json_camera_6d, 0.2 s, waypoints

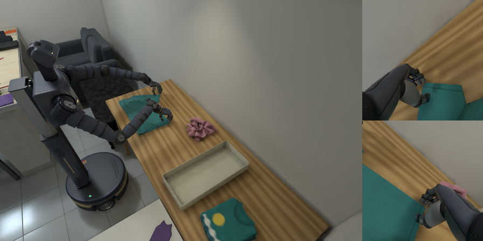R -122 -13 1537, 0 72 69, 85 -37 38, 31, tips 15 24 124, 21 70 125, 4 70 125, -12 71 122, -27 73 109. L -214 -245 1780, 0 72 69, -85 37 -38, 32, tips 15 -23 125, 21 -70 126, 4 -70 126, -13 -71 122, -28 -73 109. Base. Camera 1896, 0 -72 -69
{"right": {"position": [-0.122, -0.013, 1.537], "rotation": [-0.531, -0.589, 0.609, 0.847, -0.367, 0.384], "gripper": 0.031, "thumb": [0.015, 0.024, 0.124], "index": [0.021, 0.070, 0.125], "middle": [0.004, 0.070, 0.125], "ring": [-0.012, 0.071, 0.122], "little": [-0.027, 0.073, 0.109]}, "left": {"position": [-0.214, -0.245, 1.780], "rotation": [0.533, 0.588, -0.609, -0.846, 0.370, -0.383], "gripper": 0.032, "thumb": [0.015, -0.023, 0.125], "index": [0.021, -0.070, 0.126], "middle": [0.004, -0.070, 0.126], "ring": [-0.013, -0.071, 0.122], "little": [-0.028, -0.073, 0.109]}, "base": [0.000, 0.000, 0.000]}

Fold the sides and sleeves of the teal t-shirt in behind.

{"right": {"position": [-0.122, -0.010, 1.540], "rotation": [-0.531, -0.589, 0.609, 0.847, -0.367, 0.383], "gripper": 0.031, "thumb": [0.015, 0.023, 0.124], "index": [0.021, 0.070, 0.125], "middle": [0.004, 0.070, 0.126], "ring": [-0.012, 0.071, 0.122], "little": [-0.027, 0.073, 0.109]}, "left": {"position": [-0.214, -0.243, 1.782], "rotation": [0.533, 0.588, -0.609, -0.846, 0.371, -0.383], "gripper": 0.031, "thumb": [0.015, -0.023, 0.125], "index": [0.021, -0.070, 0.126], "middle": [0.004, -0.070, 0.126], "ring": [-0.013, -0.071, 0.122], "little": [-0.028, -0.072, 0.109]}, "base": [0.000, 0.000, 0.000]}
